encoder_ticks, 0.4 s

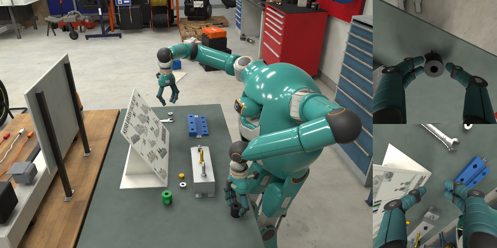R joints 81 80 -52 110 -79 100 28, 419 -297 177, 0 1 -100, -93 -37 0, 34, tips 0 -26 145, 12 25 147, -12 25 147. L joints 110 92 -118 123 -85 61 140, 359 350 37, 0 0 -100, -7 100 0, 43, tips 0 31 146, 12 -29 147, -12 -29 147. Torso joints 478. Base. Camera 755 1065 830, -26 -83 -49, -95 32 -4
2966,2957,1459,3296,1154,3189,2371,34,0,-26,145,12,25,147,-12,25,147,3301,3100,705,3446,1082,2743,3638,43,0,31,146,12,-29,147,-12,-29,147,478,0,0,2048

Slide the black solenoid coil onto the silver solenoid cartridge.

2967,2957,1459,3296,1154,3189,2371,33,0,-26,146,12,25,147,-12,24,147,3302,3101,705,3447,1082,2743,3637,19,0,23,146,12,-21,147,-12,-23,147,478,0,0,2048
